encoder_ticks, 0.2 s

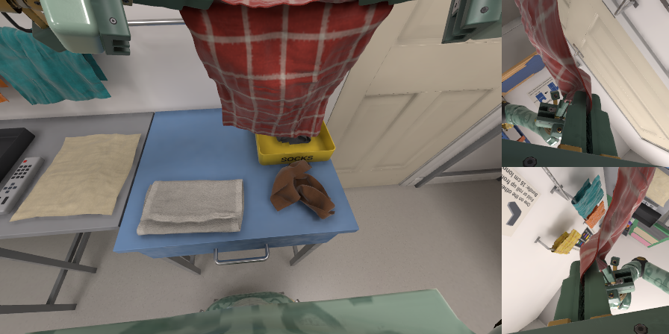R joints 80 72 -33 130 131 -55 138, 428 -156 1226, 41 88 -26, -65 8 -76, 2. L joints 101 49 -56 133 95 -54 173, 429 24 1227, 41 -87 -26, 64 8 76, 2. Torso joints 258. Base. Head -5 55. Camera 171 -6 1282, 57 -5 -82, -9 -100 0
2958,2868,1672,3526,3538,1425,3617,2,3195,2608,1412,3557,3134,1438,4017,2,258,0,0,2048,1991,2675

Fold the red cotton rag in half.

2958,2868,1671,3525,3539,1429,3626,0,3260,2649,1334,3554,3138,1518,4003,0,259,0,0,2048,1991,2675
